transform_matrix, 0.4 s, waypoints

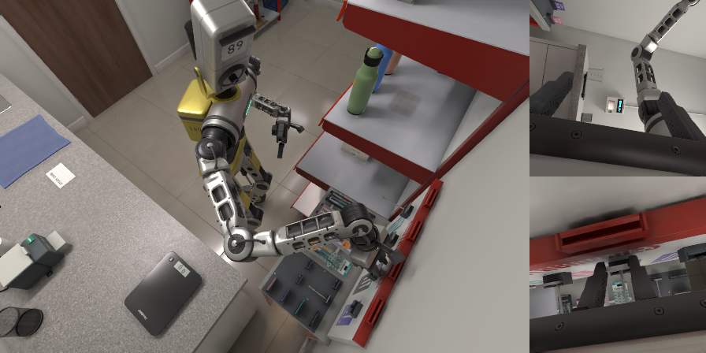R 583 -431 1107, 51 -23 -83, -42 -91 0, 29. L 224 12 989, 9 -99 12, -1 12 99, 110. Base. Camera 346 -629 1843, -15 49 -86, 97 22 -5
right matrix: 0.750 -0.419 0.511 0.583 -0.348 -0.908 -0.234 -0.431 0.562 -0.003 -0.827 1.107; gripper: 0.029
left matrix: 0.996 -0.011 0.087 0.224 0.088 0.124 -0.988 0.012 0.000 0.992 0.125 0.989; gripper: 0.110
base: 0.000 0.000 0.000

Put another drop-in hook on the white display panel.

right matrix: 0.747 -0.427 0.509 0.582 -0.355 -0.904 -0.238 -0.430 0.562 -0.002 -0.827 1.095; gripper: 0.023
left matrix: 0.996 -0.011 0.087 0.223 0.088 0.124 -0.988 0.011 0.000 0.992 0.125 0.989
